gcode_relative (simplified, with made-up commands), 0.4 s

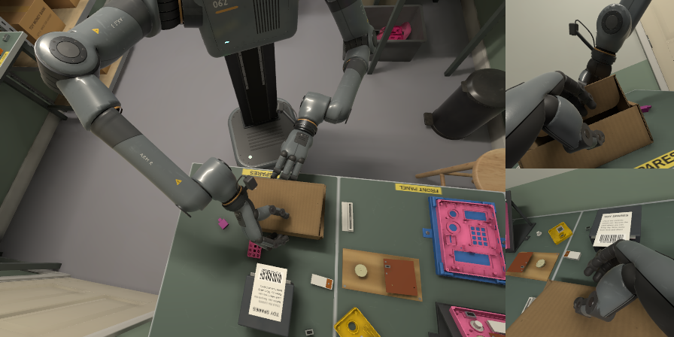R 658 -55 896, 9 76 -64, 90 -34 -28, 39, tips 20 21 123, 26 76 125, 6 78 125, -15 77 121. L 517 -31 882, 48 -57 -67, -67 25 -70, 35, tips 17 -20 124, 26 -73 125, 6 -70 124, -15 -72 121. Base. Camera 743 -69 1523, -38 -4 -92, 21 97 -13

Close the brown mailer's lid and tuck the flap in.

T1 G91 G1 X-1.3 Y-0.8 Z-2.7 A-2.0 B-5.6 C0.2 S56.8
T1 M100 (thumb) -3.0 -6.2 -0.9
T1 M100 (index) 0.1 2.0 0.0
T1 M100 (middle) 0.0 1.0 -0.5
T1 M100 (ring) -0.2 1.1 0.4
T2 G91 G1 X-10.8 Y3.9 Z-0.9 A0.4 B1.3 C0.1 S37.8
T2 M100 (index) 0.0 -0.1 -1.0
T2 M100 (middle) 0.0 -2.4 0.6
T2 M100 (ring) -0.1 -1.5 0.3
